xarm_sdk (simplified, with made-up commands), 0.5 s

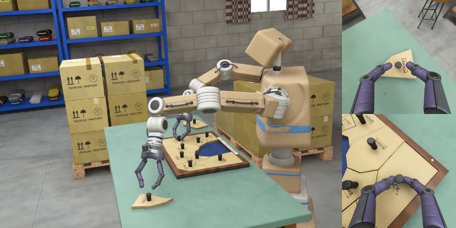R 531 10 859, 15 56 -81, 97 -25 0, 14, tips 0 -16 146, 0 15 146. L 481 616 893, 3 57 -82, 100 -6 0, 31, tips 0 24 146, 0 -23 147. Base. Camera 9 1717 1508, 30 -91 -28, -95 -29 -7
right.set_servo_cartesian([530.6, 10.2, 859.2, 179.9, -35.5, 75.4])
right.set_gripper_position(95)
right.move_thumb(0.0, -15.6, 145.8)
right.move_index(0.0, 15.1, 146.3)
left.set_servo_cartesian([480.5, 616.5, 893.5, -180.0, -35.1, 86.6])
left.set_gripper_position(209)
left.move_thumb(0.0, 24.2, 146.3)
left.move_index(0.0, -23.4, 146.7)
base.move(0.0, 0.0, 0.0)

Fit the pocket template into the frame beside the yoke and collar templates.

right.set_servo_cartesian([530.8, 10.2, 869.9, 179.9, -35.5, 75.4])
right.set_gripper_position(210)
right.move_thumb(0.0, -24.1, 145.8)
right.move_index(0.0, 23.5, 146.3)
left.set_servo_cartesian([478.8, 620.5, 853.9, -179.9, -34.9, 89.5])
left.set_gripper_position(127)
left.move_thumb(0.0, 16.9, 146.3)
left.move_index(0.0, -18.4, 146.7)
base.move(0.0, -0.1, 0.0)
